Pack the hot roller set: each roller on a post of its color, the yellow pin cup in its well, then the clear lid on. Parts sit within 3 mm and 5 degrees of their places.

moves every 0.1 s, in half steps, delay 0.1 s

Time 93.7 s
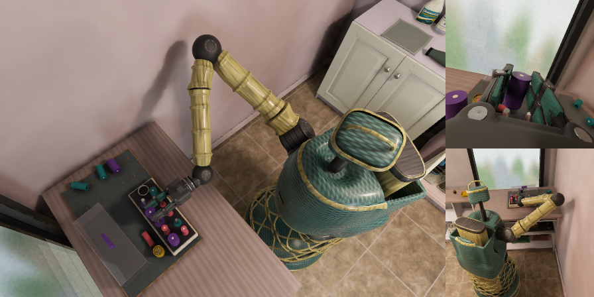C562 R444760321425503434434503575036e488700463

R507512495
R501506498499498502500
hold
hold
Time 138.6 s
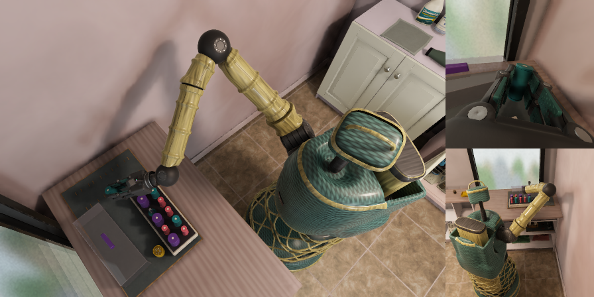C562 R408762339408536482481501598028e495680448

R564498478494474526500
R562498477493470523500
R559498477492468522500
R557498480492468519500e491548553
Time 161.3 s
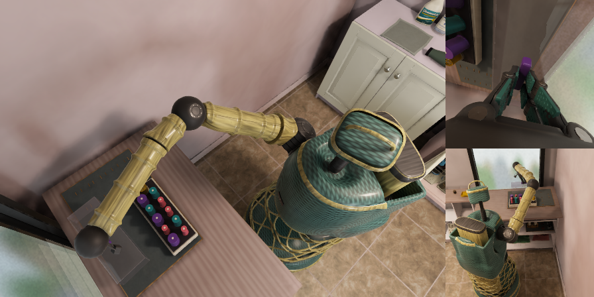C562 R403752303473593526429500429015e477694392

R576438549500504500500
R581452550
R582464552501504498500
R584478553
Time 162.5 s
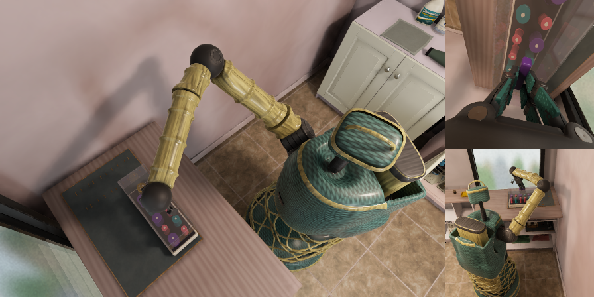C562 R443749329474592528425499434015e489679428

R501548498
R500536500
R500524500
R501510498
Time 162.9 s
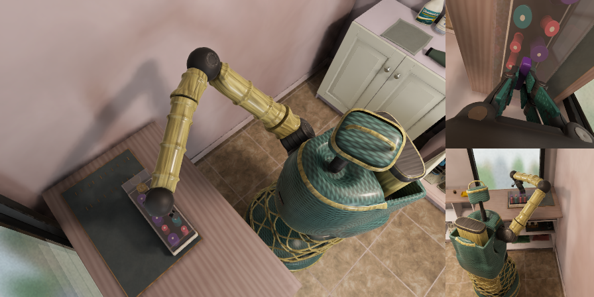C562 R443759329475592528425500434015e487682427

hold
hold
hold
R501500498
R501502498
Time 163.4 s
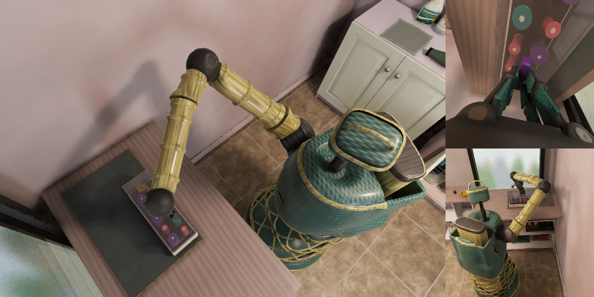C562 R444759329475593528425500434015e487682427

R503506497500500497500
R503508497
R503510497
R501508498
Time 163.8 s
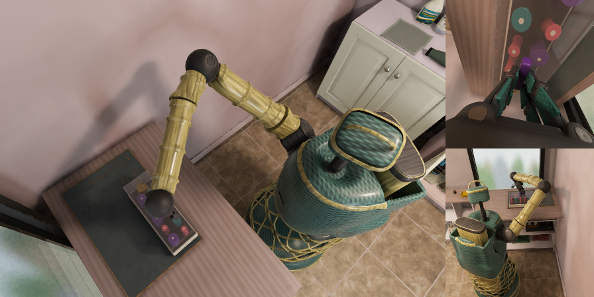C562 R444761329476593528425501434015e486683427

R501508498
R500510500
R501510498
R501506498
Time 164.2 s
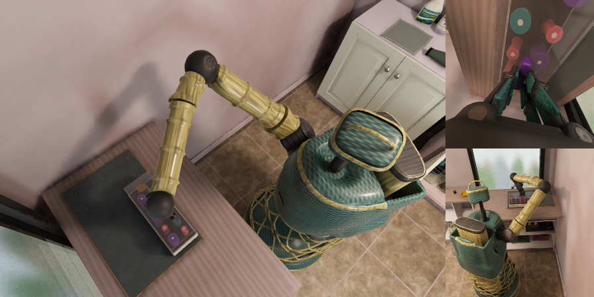C562 R444764329476593528425501434015e485684426

hold
hold
R500498500500500500500
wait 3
R501500498500500500512
hold
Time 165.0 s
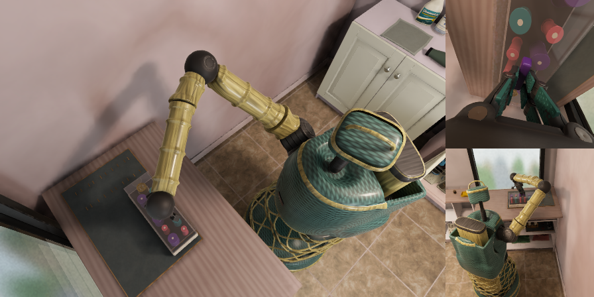C562 R444764329476593528425501434015e485684426

hold
hold
R500498500500500500522
R500492500
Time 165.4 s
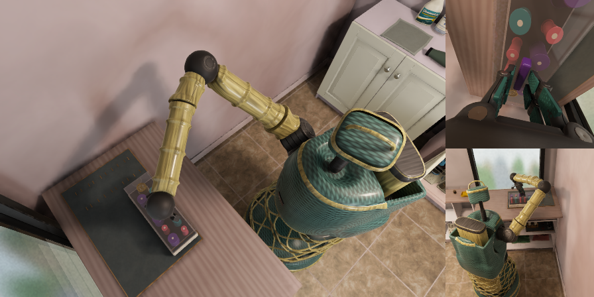C562 R444764329476593528425501434031e485684426

R503480500
R507464501
R512448502
R520438504
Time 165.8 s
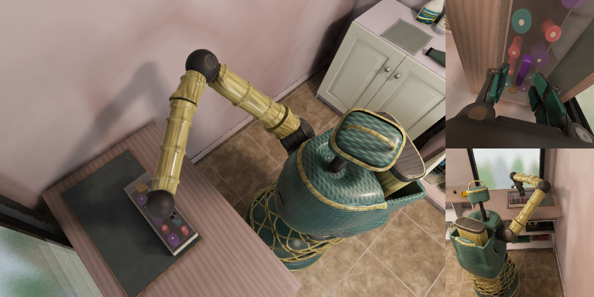C562 R445756329476593528425500434049e488681427

R530434505
R539432507
R544432506
R549438507
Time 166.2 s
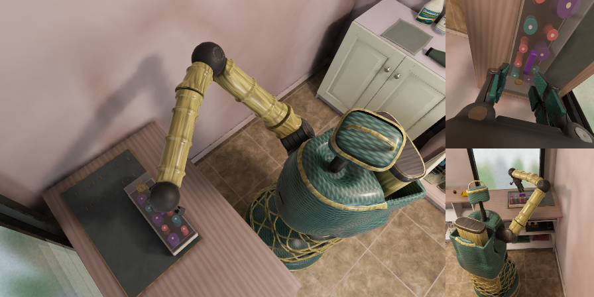C562 R452744330475593528425500433049e494675430

R544450506
R533466504
R521480503
R510492501
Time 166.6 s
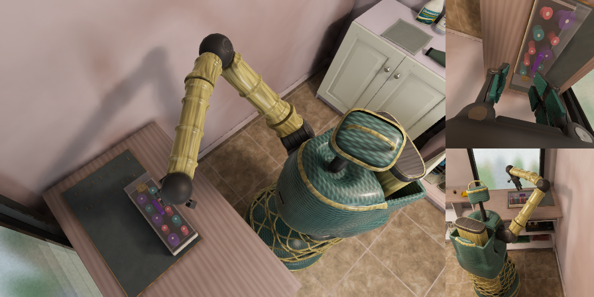C562 R460734332475593528425500434049e499671433

hold
hold
hold
hold
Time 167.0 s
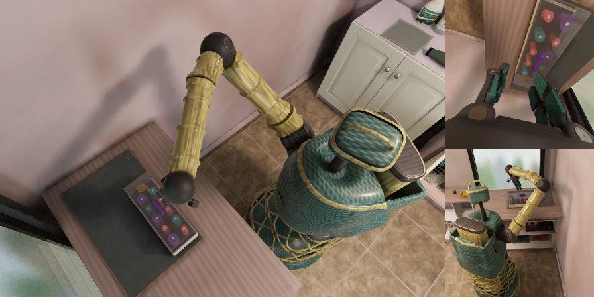C562 R461733332476593528425501434049e499670433

hold
hold
hold
hold
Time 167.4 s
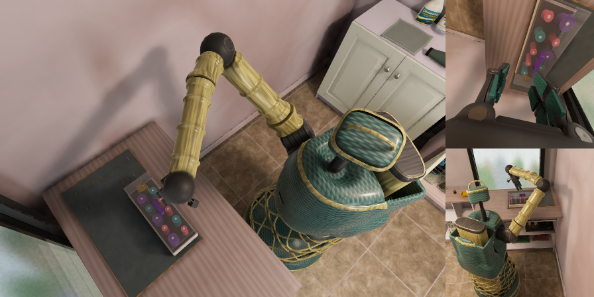C562 R461733332476593528425501434049e499670433

hold
hold
hold
hold
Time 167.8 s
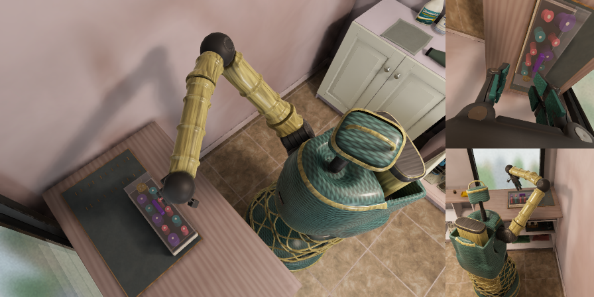C562 R461733332476593528425501434049e499670433

done
